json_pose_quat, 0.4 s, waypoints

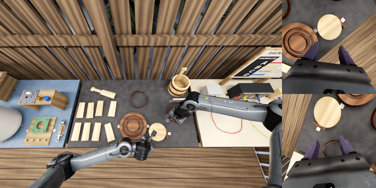R 368 -214 977, -10 12 -99, 76 65 0, 66. L 239 -59 973, 24 -28 -93, -76 -65 0, 66. Base. Head 0 66. Camera 219 0 1768, 41 0 -91, 0 -100 0
{"right": {"position": [0.368, -0.214, 0.977], "rotation": [0.073, -0.419, -0.905, -0.032], "gripper": 0.066}, "left": {"position": [0.239, -0.059, 0.973], "rotation": [0.079, 0.891, -0.412, 0.174], "gripper": 0.066}, "base": [0.000, 0.000, 0.000], "head": [-0.001, 1.152]}

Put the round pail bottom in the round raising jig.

{"right": {"position": [0.368, -0.203, 0.889], "rotation": [0.074, -0.400, -0.913, -0.030]}, "left": {"position": [0.242, -0.065, 0.883], "rotation": [0.075, 0.900, -0.393, 0.175]}}
